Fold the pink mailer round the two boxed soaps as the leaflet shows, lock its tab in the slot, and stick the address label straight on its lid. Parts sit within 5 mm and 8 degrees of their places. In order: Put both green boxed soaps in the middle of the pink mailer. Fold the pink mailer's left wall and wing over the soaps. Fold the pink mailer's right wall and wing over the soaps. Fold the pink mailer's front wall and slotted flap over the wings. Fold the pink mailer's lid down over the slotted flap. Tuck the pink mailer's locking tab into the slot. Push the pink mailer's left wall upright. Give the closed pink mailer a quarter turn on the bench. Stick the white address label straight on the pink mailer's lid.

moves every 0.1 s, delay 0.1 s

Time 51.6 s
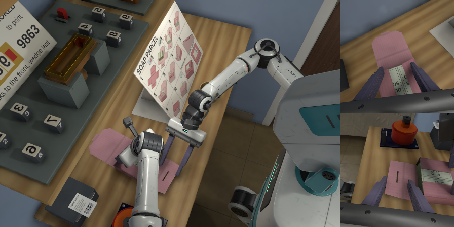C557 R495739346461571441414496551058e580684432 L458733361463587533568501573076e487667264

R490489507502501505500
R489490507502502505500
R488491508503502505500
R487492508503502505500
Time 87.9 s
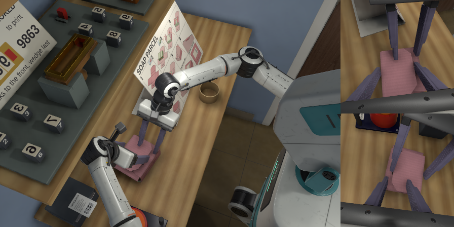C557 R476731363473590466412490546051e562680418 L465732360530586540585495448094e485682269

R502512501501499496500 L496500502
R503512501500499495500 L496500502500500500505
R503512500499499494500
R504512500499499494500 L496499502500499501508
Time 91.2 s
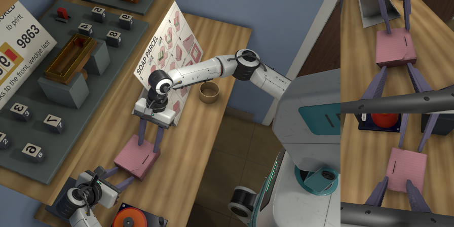C557 R476730364481591464411499546050e559679414 L456736340535574557585500448056e484692247

R480495486494504503540 L495481493
R476501484492505504540 L497486496
R477500484492505505540 L498490497
R486500490495503503525 L500495499
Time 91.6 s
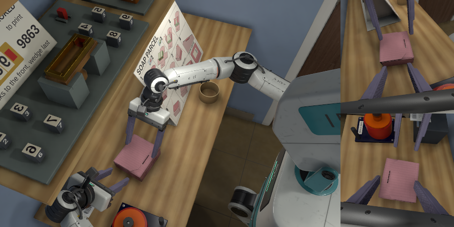C557 R469727359476587458413500550103e556680411 L453728336535574557585500448056e484688247

R495500497
hold
hold
hold
hold
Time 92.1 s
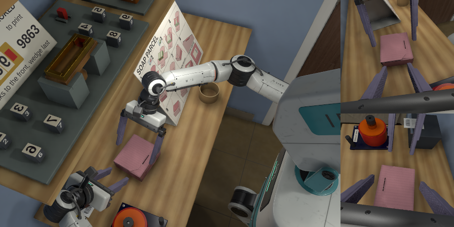C557 R466727356473585455415500552128e555681410 L453726336535574557585500448056e484687247

L500500499
hold
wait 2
R501510500 L495502486499497510497
R501520501 L491502472499493520496
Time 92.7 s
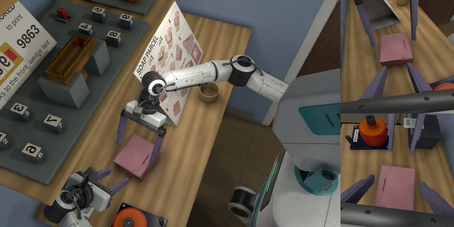C557 R466727356472585455415500552128e555681410 L453726335533575557586501448056e484687247

R500521500 L489499468498492523500e515491447
R500517500500500500497 L488497472496493522500e516489458
R500511501500500500496 L487496475495493522497
L487495476494492521500
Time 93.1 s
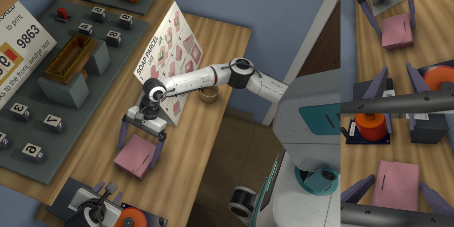C557 R466736356473585455415501552128e555686410 L448726322499583556586529458049e490684226

R500500500 L488493478493492521497
L488493480493492521500
R500500500500500500497 L488492481493491521497
R500500500500501500500 L489492483493490521500
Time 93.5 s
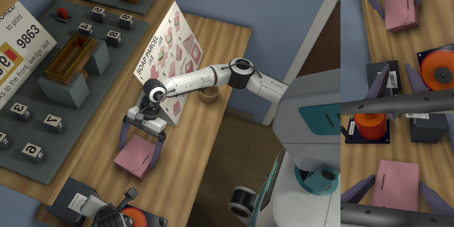C557 R466736356473585455415500552121e555686411 L442723312465582545577553464043e496682215

R500500500500507500497 L491492485493489520497
R500500500500512500500 L493492488494488518500
R499499500500515500497 L495494493497492511497
R499500501500516500500
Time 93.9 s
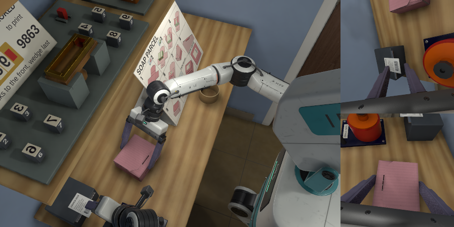C557 R466736356467585458422500562116e557685413 L439719307437571530565570470037e497681213

R499500501500517500500 L499501500500500501497
R500500501500517500500e506487505
R500500501500517500500 L500501500500500500497
R500500501500518500500
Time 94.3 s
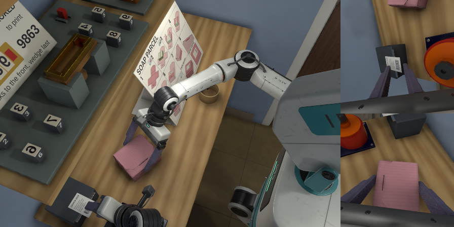C557 R466736357458585468440500580116e559681415 L439719307435570530564571471031e497681213

R500500500500519500500 L500499500500500499497
R500500500500519500500
R500500500500519500500
R499500501500519500500 L500501500
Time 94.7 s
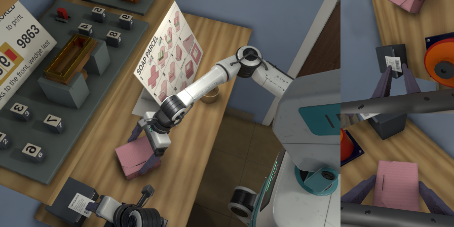C557 R466736357450585481465500594116e560676415 L439719306436571530565571471028e497681214

R500500501500519500500
R500500501500519499500
R500500501500519499500
R500500501500519500500
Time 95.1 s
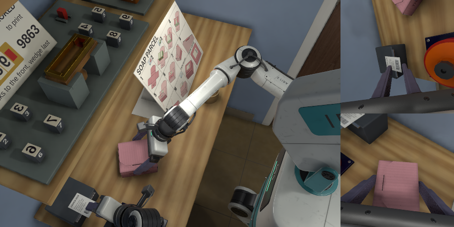C557 R465736357447585496494500600116e557672411 L439719307436571530565571471028e497681214

R501500500500519500500
R501500500500519500500
R500500501500519500500
R500500501500518500500
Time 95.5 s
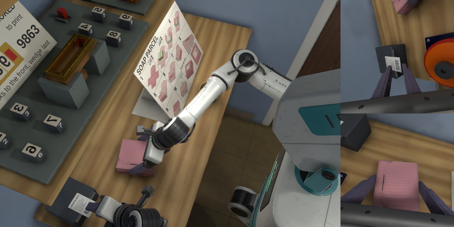C557 R466736358448585512522500597116e553669404 L439719306436571530565571471028e497681214

R500500500500517500500
R501500500500517500500
R501500500500517500500
R500500500500516500500
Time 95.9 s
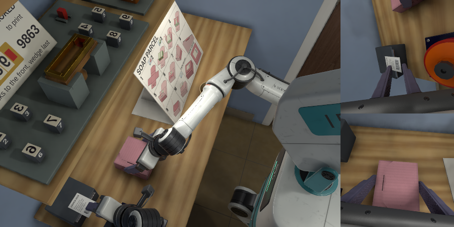C557 R466736358453585525548500588116e549668396 L439719306436571530565571471028e497681214

R500500501500515500500
R501500501500514500512
R501500500500509500500
hold
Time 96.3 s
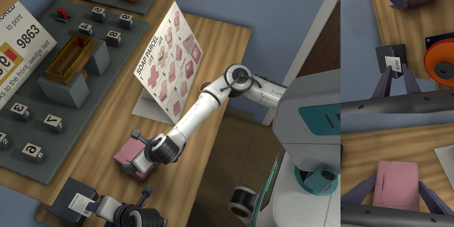C557 R466736358460585534566500575116e546669388 L439719306436571530565571471028e497681214

hold
hold
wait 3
R500499500
R500493500
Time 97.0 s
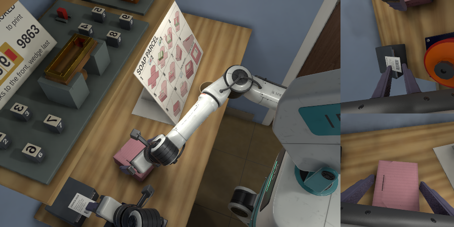C557 R466736358460585535566500575128e546669387 L439719306436571530565571471028e497681214

R500486500
R500476500
R499470500
R500480500
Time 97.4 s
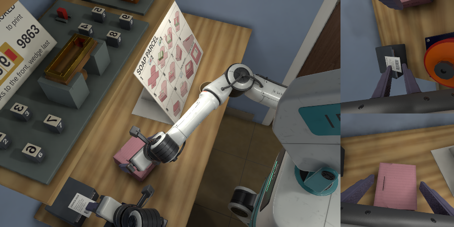C557 R466730358460585535566501575128e546666387 L439719306436571530565571471028e497681214

R500493500
L500500500
hold
hold
hold
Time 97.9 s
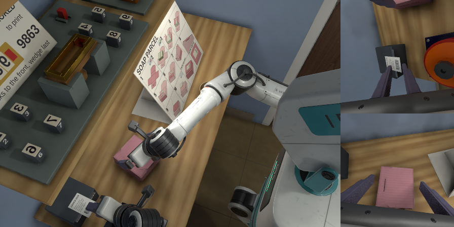C557 R466724358460585535566500575128e547664387 L439719306436571530565571471028e497681214

R496498498500492499500 L495505502
R491494495500485499490 L491510504
R488493495499482499500 L491511505
R487492494499482499477 L493508504
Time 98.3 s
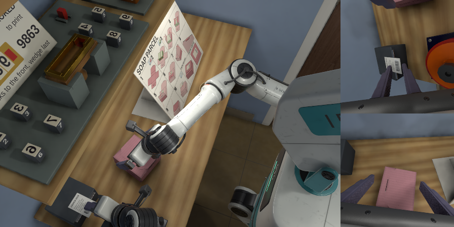C557 R463723357456585529555500584128e548664388 L436722308436571530565570471028e496682215

R487492495499482499500 L494506503
R487492496499482500485 L495505502500500501483
R488493497499482500500 L497501501
R489493497499482499487 L498496501500500500472
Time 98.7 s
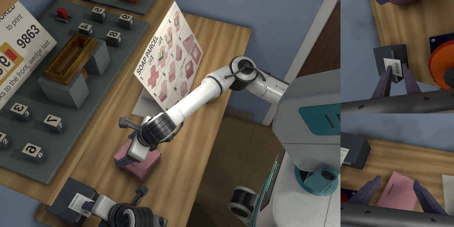C557 R458719355451586515530500596092e549665392 L434725309436571529564571471028e495683216

R490493499499482499500 L499493501
R491494500500482499487 L499493500
R493495501500482499500
R494495502500482499487 L501498499
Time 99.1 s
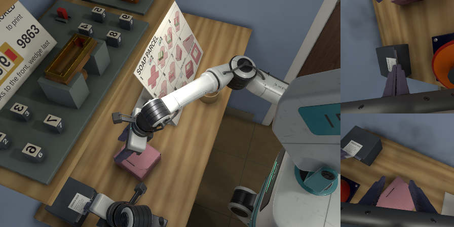C557 R453717354451587500503501600066e549667395 L433722309436571530564571471000e495682217

R495495503500482499500 L502496499
R496496504500482499497 L504493498
R497496505500482499500 L509489496
R499496506501482499500 L514485494e505491494
